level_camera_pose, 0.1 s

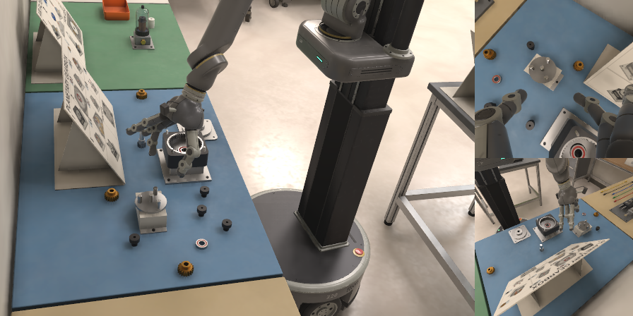R -80 899 1183, -30 90 -32, -73 0 68, 89, tips 0 -64 176, 30 125 157, 0 48 178, -30 125 157. Base. Camera 1044, 7 59 80, 99 -12 0
R480725546470590468427500568089t500500500i500500500m500500500r500500500 B500500500

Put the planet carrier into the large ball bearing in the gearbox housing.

R477726535477589460411498545070t500510500m500488500r500499500
